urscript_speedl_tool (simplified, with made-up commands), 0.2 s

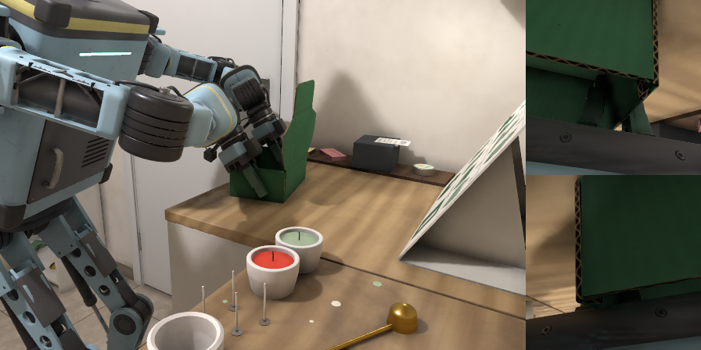R 4 310 870, 53 83 -20, 34 1 94, 9. L 67 296 1045, 49 85 -19, 34 1 94, 17. Base. Camera 1185, 0 30 95, 100 -1 0

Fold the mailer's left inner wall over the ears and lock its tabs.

right: speedl(in_tool([0.000, 0.000, 0.000, 0.00, 0.00, 0.00]), a=5)
right: rq_move(238)
left: speedl(in_tool([-0.007, 0.007, -0.005, -0.01, -0.12, 0.01]), a=5)
left: rq_move(234)
set_base([0.000, 0.000, 0.00])
